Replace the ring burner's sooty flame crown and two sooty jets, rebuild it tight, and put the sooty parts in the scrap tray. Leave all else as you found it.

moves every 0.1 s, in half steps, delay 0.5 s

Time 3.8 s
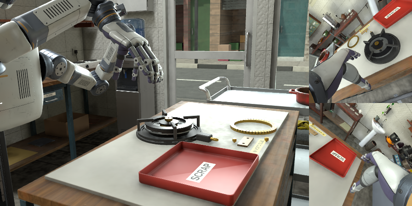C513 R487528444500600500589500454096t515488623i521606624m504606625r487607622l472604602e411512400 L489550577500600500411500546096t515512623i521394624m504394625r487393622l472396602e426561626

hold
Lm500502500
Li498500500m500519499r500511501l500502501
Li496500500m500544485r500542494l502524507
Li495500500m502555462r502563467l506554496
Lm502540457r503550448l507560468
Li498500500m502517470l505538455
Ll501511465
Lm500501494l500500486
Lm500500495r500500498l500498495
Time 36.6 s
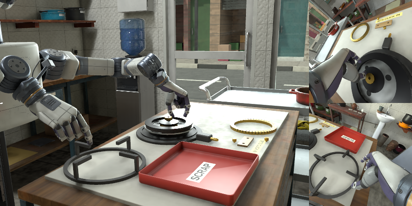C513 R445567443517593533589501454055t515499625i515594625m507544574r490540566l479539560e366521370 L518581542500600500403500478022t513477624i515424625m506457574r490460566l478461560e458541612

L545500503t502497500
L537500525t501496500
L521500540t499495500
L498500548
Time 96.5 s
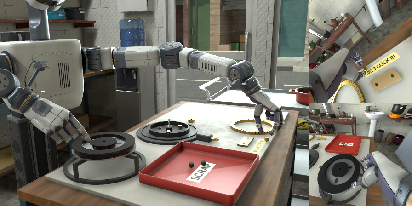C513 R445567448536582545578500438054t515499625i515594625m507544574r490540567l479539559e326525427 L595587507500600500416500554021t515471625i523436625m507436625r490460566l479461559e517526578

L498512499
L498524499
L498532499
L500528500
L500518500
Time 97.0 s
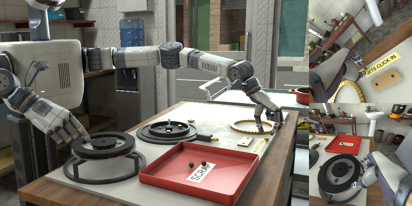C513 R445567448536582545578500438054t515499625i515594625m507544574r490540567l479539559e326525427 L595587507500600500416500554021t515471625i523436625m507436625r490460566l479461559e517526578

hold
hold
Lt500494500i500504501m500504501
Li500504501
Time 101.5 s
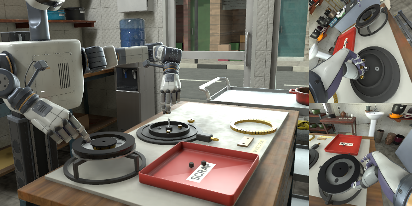C513 R445567448536582545578500438054t515499625i515594625m507544574r490540567l479539559e326525427 L507576541501600500515500599005t514463624i524443626m505443625r490457556l478458551e496528645

L500500500
hold
hold
hold
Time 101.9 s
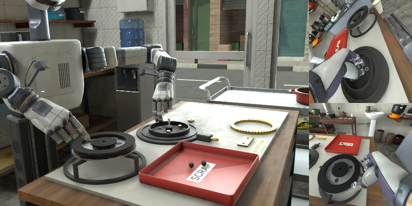C513 R445567448536582545578500438054t515499625i515594625m507544574r490540567l479539559e326525427 L502585543500600500521500598005t514463624i524443626m505443625r490457556l478458551e496529646

hold
L500508500t502480492i498512495m500509495
L500516500t502476490i497514494m500511494
L500520500t503476490i497514494
L500518500m500511495
L500516500
L500514500
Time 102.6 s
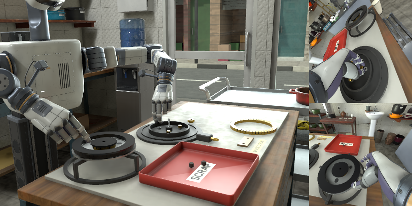C513 R445567448536582545578500438054t515499625i515594625m507544574r490540567l479539559e326525427 L502586543500600500521500598005t514463624i524443626m506443625r490457556l478458551e496529646

L500514500
L500516500
L501520503
L501522503
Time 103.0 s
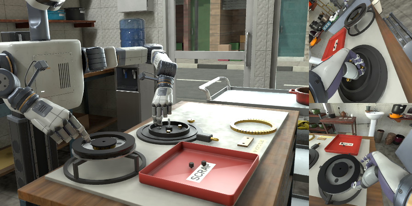C513 R445567448536582545578500438054t515499625i515594625m507544574r490540567l479539559e326525427 L502589543500600500521500598004t514463624i524444625m506443625r490457556l478458551e496529646

L501522503
Lt504475489i498512495
L501520503
hold
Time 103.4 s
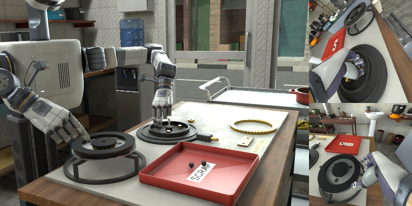C513 R445567448536582545578500438054t515499625i515594625m507544574r490540567l479539559e326525427 L501590543500600500521500598004t514463624i523444625m506443625r490457556l478458551e496529646

hold
L500524504
L499528506
L499532506
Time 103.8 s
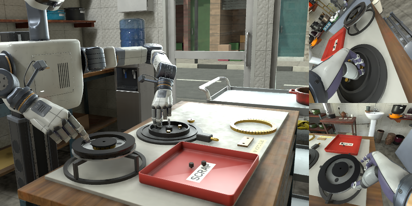C513 R444567448536582545578500438054t515499625i515594625m507544574r490540567l479539559e326525427 L501591543501600499521501598004t514463624i524445625m506444624r490457556l478458551e496530646

L500536509
hold
hold
hold
L501522507
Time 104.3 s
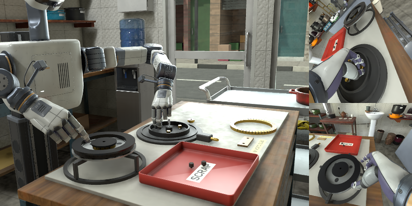C513 R444567448536582545578500438054t515499625i515594625m507544574r490540567l479539559e326525427 L501591543501600499521501598003t514464624i525446625m506445623r490457556l478458551e496530646

L502512505
L501506503
L501500503
L501496503
L502494501
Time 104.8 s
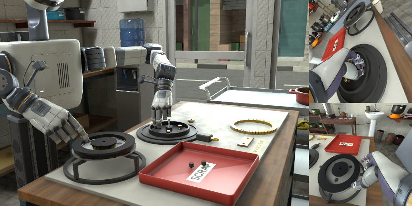C513 R444567448536582545578500438054t515499625i515594625m507544574r490540567l479539559e326525427 L501591543502600498521501598003t514464624i524446624m506445621r490457556l478458551e496530646

L500494500500500500500
hold
Lt504475490i496512495m499511495
hold
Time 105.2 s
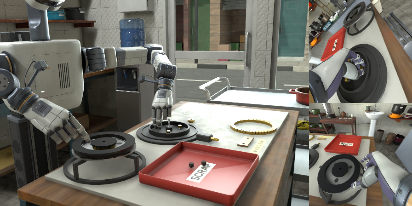C513 R445567448536582545578500438054t515499625i515594625m507544574r490540567l479539559e326525427 L501591543500600500521500598004t514463624i525445625m506444623r490457556l478458551e496530646

hold
L500498500t502487496i499507498m500506498
L500500500t500500499i501500500m500501500
Lt500502500i500498500m500498500
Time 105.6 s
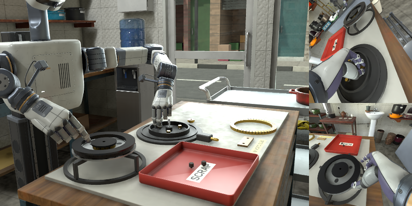C513 R445567448536582545578500438054t515499625i515594625m507544574r490540567l479539559e326525427 L502591543500600500521500598004t514463624i525445625m507444624r490457556l478458551e496530646

Lt500503500i500496500m500496500
Lt500506500i500492500m500492500r500501502l500501501
Lt501506499i500492499m500492500r500502506l501502505
Lt501504500i499496500m500496501r500502506l500501504
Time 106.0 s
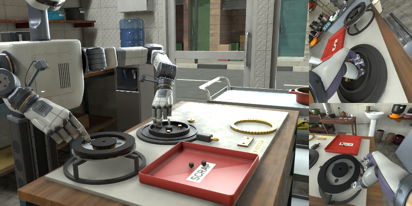C513 R445567448536582545578500438054t515499625i515594625m507544574r490540567l479539559e326525427 L502590543500600500521500598005t514464624i525444626m507443624r490457556l478458551e496530646

Lt501501500m500500501r500503504l501502504
Lr500500504l500501504
L499492502l501501504
L499478502r500499503
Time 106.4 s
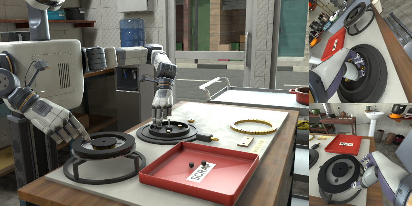C513 R445567448536582545578500438054t515499625i515594625m507544574r490540567l479539559e326525427 L502590543500600500521500598019t514470624i525437625m506436624r490459558l478460552e496530646

L500460500
L500446500
L500446500
L500454500
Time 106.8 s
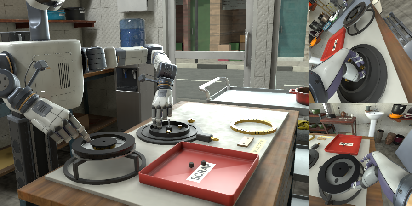C513 R445567448536582545578500438054t515499625i515594625m507544574r490540567l479539559e326525427 L502590543500600500521500598020t515471624i524436626m506436625r490460564l479461558e496530646

L500470500
hold
hold
hold
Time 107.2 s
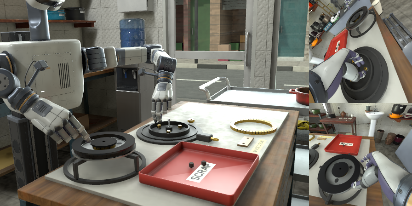C513 R445567448536582545578500438054t515499625i515594625m507544574r490540567l479539559e326525427 L502581543500600500521500598020t515471624i524436626m506436625r490460566l479461559e495529647

Li500499500
Lt515495500i501487501m500495502r500500502
Lt539477492i503463498m500472505r500502515l500500505
Lt548458477i503440486m500441497r496477547l496492530
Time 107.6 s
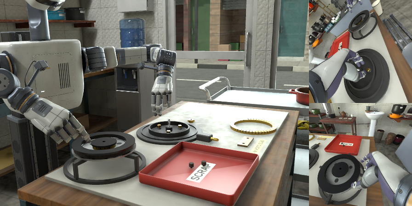C513 R445567448536582545578500438054t515499625i515594625m507544574r490540567l479539559e326525427 L502577543500600500521500598020t515471624i524436626m506436625r490460566l479461559e495529647

Lt534446462i501442475m498429482r492426548l487459544
Lt503445456i500462476m498443473r492396511l480423522
Lt489463470i500481483l484430499
Lt490485488i500495496m499493494r501475487l493465489
Lt496500502i496510510m499509508r501499499l498492494
Lt498514511i490541526m499547521r502526515l500505503
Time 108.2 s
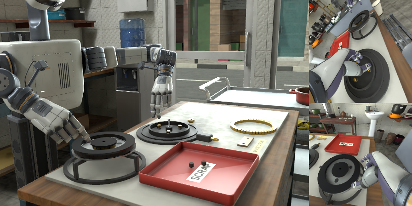C513 R445567448536582545578500438054t515499625i515594625m507544574r490540567l479539559e326525427 L502577543500600500521500598038t562442611i527386619m507391629r488452602l480458580e495529647

Lt490528513i491571526m500589502r504568511l507538512
Lt479539508i496579512m502590463r506591476l516570492
Lt468544495i499550501m503554453r505567450l516564467
Lt475532493i500520497r503527456l505535460
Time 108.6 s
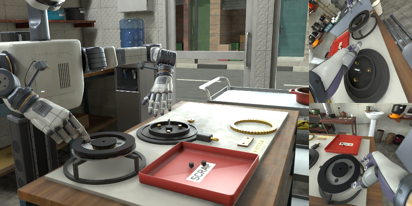C513 R445567448536582545578500438054t515499625i515594625m507544574r490540567l479539559e326525427 L502577543500600500521500598028t559397574i527359600m504351606r483362604l459385593e495529647

Lt486517496i500504499l505508474
Lt494506498i501504499m500501494r501501494l504501493
L502498496t497502499i501504499m500500495r500500496l501500495
L507496484497500501500i500503499l501500497
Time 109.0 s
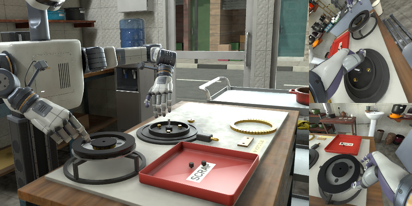C513 R445567448536582545578500438054t515499625i515594625m507544574r490540567l479539559e326525427 L502577543500600500521500598000t542430588i517438628m505451596r488449601l473443597e495529647

L515494467493500501500
L526494448489500504500e526486466
L531496435488500503500e533480456
L535508432486500502500
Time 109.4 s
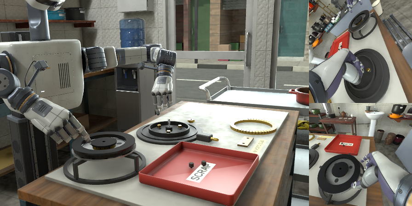C513 R445567448536582545578500438054t515499625i515594625m507544574r490540567l479539559e326525427 L502577543500600500521500598000t523455581i517450625m506457576r490461568l477462563e495529647

L531524437486500502500
L522532455490500502500
L512530473493500501500
L506518487
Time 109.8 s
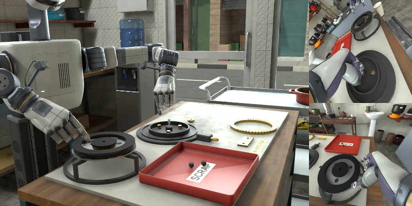C513 R445567448536582545578500438054t515499625i515594625m507544574r490540567l479539559e326525427 L505576536499600495521505598000t521456581i517452625m506456574r490460566l478462559e500526641

L502508496
hold
hold
hold
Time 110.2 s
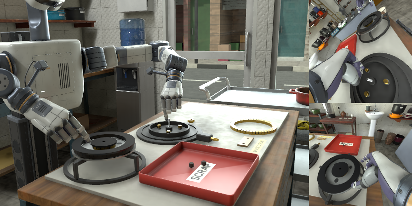C513 R445567448536582545578500438054t515499625i515594625m507544574r490540567l479539559e326525427 L510580525497599488521513597000t521456581i517452625m506456574r490460566l478462559e505526633

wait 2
L500512500
L500524500
L502528501
L502522501
L502516501
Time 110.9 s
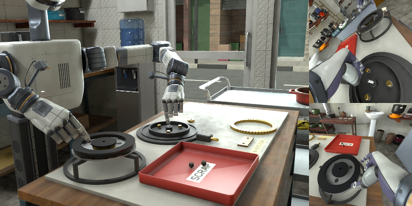C513 R445567448536582545578500438054t515499625i515594625m507544574r490540567l479539559e326525427 L510582524497599486521514597000t521456581i517452625m506456574r490460566l478462559e505526633

L499514502
L500512504
L501510507
L500514509
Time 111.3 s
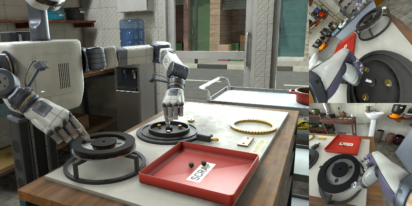C513 R445567448536582545578500438054t515499625i515594625m507544574r490540567l479539559e326525427 L511586524497599486521514597000t521456581i517452625m506456574r490460566l478462559e506527632

L502518510
L503522508
L505526509i500502499
Li501503499
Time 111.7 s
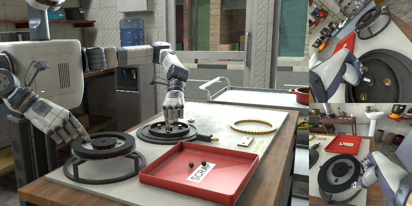C513 R445567448536582545578500438054t515499625i515594625m507544574r490540567l479539559e326525427 L511588525497599486521514597000t521456581i517451625m506456574r490460566l478462559e506527633

Li500502500
Li500503499
Li500502499
Li501504499
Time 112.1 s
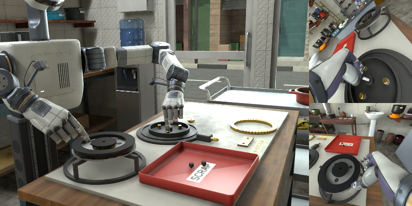C513 R444567448536582545578500438054t515499625i515594625m507544574r490540567l479539559e326525427 L510588525497599485521515596000t521456581i517451625m506456574r490460566l478462559e505528633

L503520503
L502510496i501505498
L501496494
L500484496i500505498
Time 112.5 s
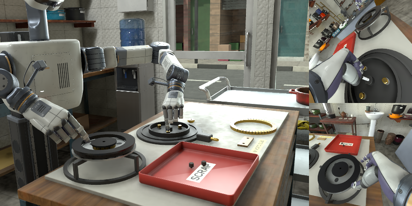C513 R444567448536582545578500438054t515499625i515594625m507544574r490540567l479539559e326525427 L511588525497599484521516596000t521456581i517450625m506456574r490460566l478462559e505528634

L499472497i500501500
L498464499
L498470499i500498501
hold
hold
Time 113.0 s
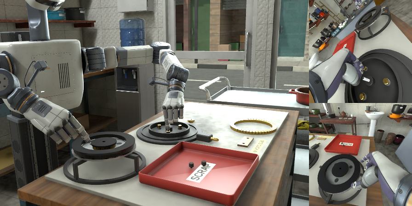C513 R445567448536582545578500438054t515499625i515594625m507544574r490540567l479539559e326525427 L511588524497599486521514597000t521456581i518454624m506456574r490460566l478462559e506527633

hold
hold
hold
L496486509
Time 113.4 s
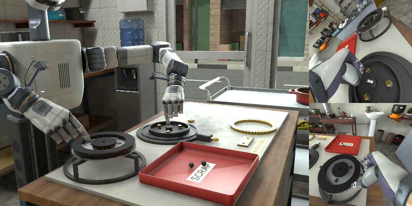C513 R445567448536582545578500438054t515499625i515594625m507544574r490540567l479539559e326525427 L510582524497599486521514597000t521456581i518453624m506456574r490460566l478462559e505527633

L493472521
L483464543
L474472558
L469498569
L470520567
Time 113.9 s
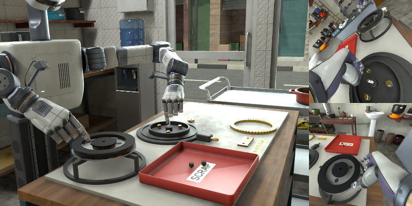C513 R445567448536582545578500438054t515499625i515594625m507544574r490540567l479539559e326525427 L510581525497599487521514597000t521456581i518453624m506456574r490460566l478462559e505526634

L475534555
L484530536
L492518518
hold
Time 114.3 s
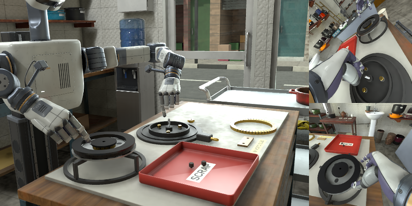C513 R445567448536582545578500438054t515499625i515594625m507544574r490540567l479539559e326525427 L506576534497599486521514597000t521456581i518453624m506456574r490460566l478462559e498528643

hold
hold
hold
hold
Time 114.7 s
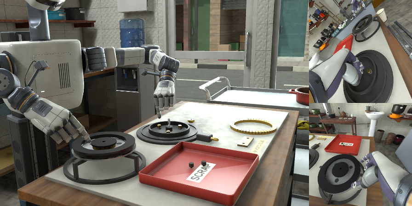C513 R445567448536582545578500438054t515499625i515594625m507544574r490540567l479539559e326525427 L502582543497599486521514597000t521456581i518453624m506456574r490460566l478462559e491530651

hold
L500514500
L500526500
L502528501
L502522501
L499516502
L499514502
L500512504
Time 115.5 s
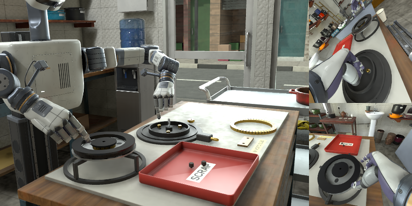C513 R445567448536582545578500438054t515499625i515594625m507544574r490540567l479539559e326525427 L502583543497599487521514597000t521456581i518453624m506456574r490460566l478462559e492530650

L503512508
L503514508
L503518508
L503522508i500502499
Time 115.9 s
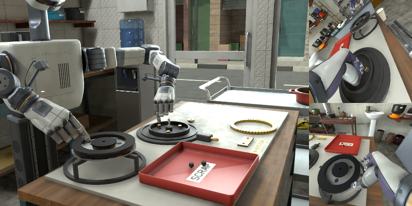C513 R445567448536582545578500438054t515499625i515594625m507544574r490540567l479539559e326525427 L502587543497599487521514597000t521456581i518453624m506456574r490460566l478462559e492530650

L503526508
L503526508
hold
L503524508504500502500
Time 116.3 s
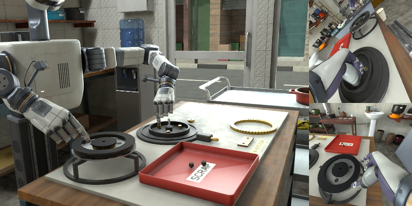C513 R444567448536582545578500438054t515499625i515594625m507544574r490540567l479539559e326525427 L502588543497599486521515597000t521456581i517450625m506456574r490460566l478462559e491530651

hold
hold
L502514501
L502502496
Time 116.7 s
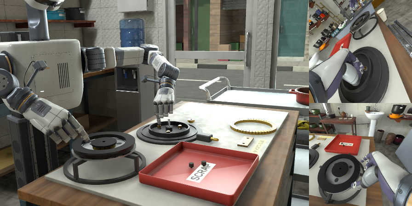C513 R444567448536582545578500438054t515499625i515594625m507544574r490540567l479539559e326525427 L502588544497599485521515596000t521456581i517451625m506456574r490460566l478462559e491531651

L501490494
L500476496i499499500
L499466497i499499500
L497466501i500498501
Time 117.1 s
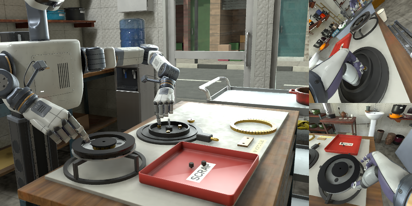C513 R444567448536582545578500438054t515499625i515594625m507544574r490540567l479539559e326525427 L502588544497599485521516597000t521456581i517452625m506456574r490460566l478462559e491531651

L500478500
L500490500i500498501
hold
hold
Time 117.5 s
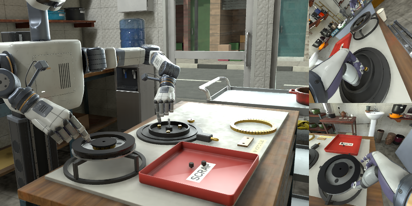C513 R445567448536582545578500438054t515499625i515594625m507544574r490540567l479539559e326525427 L503585543497599486521514597000t521456581i518454624m506456574r490460566l478462559e492530651

hold
L500490500
L500482500
L500476500
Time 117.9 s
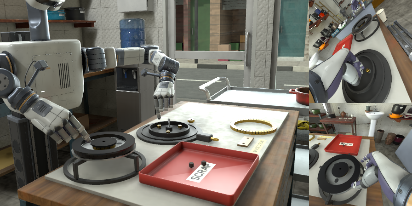C513 R445567448536582545578500438054t515499625i515594625m507544574r490540567l479539559e326525427 L502582543497599486521514597000t521456581i518452625m506456574r490460566l478462559e491530651

L500480500
L500486500
hold
hold
hold
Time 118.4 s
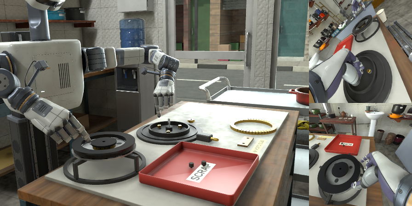C513 R445567448536582545578500438054t515499625i515594625m507544574r490540567l479539559e326525427 L502579543497599486521514597000t521456581i518452625m506456574r490460566l478462559e491530651

Lt500500502i499497501
Lt499502518i498483504
Lt497519538i497467504
Lt495542539i498457500
Lt496551523i500462496l501499500
Lt498534507i501477496
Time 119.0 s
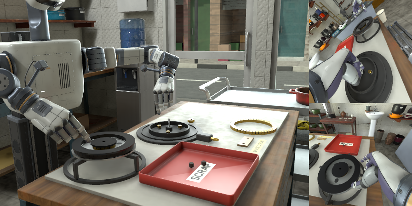C513 R445567448536582545578500438054t515499625i515594625m507544574r490540567l479539559e326525427 L502577543497599486521514597000t521456581i518452625m506456574r490460566l478462559e491530651

Lt499517499i500484496
Lt499507498i500490497
hold
hold
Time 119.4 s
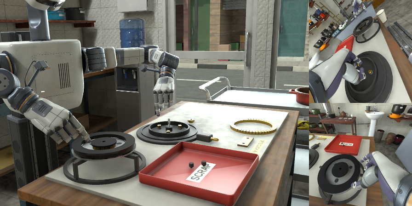C513 R445567448536582545578500438054t515499625i515594625m507544574r490540567l479539559e326525427 L502577543497599486521514597033t517484623i515415628m506456574r490460566l478462559e491530651

hold
hold
hold
hold
